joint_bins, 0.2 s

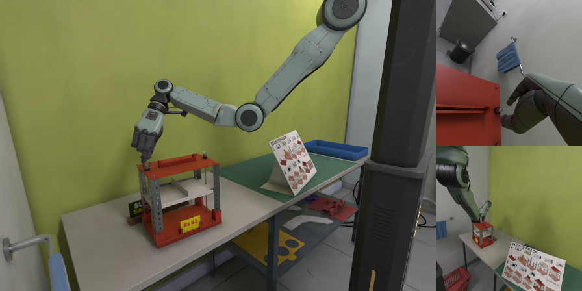R joints -32 35 78 43 -102 -96, 521 445 309, 18 24 -95, -72 70 4, 13, tips 20 36 148, 20 83 150, 8 53 89, -14 49 80. Torso joints 830. Base. Camera -204 792 528, 70 -67 -24, -70 -72 -2

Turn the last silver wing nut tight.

129 123 135 133 132 121 24 128 128 128 128 127 128 128 128 128 128 128 128 128 128 128 128
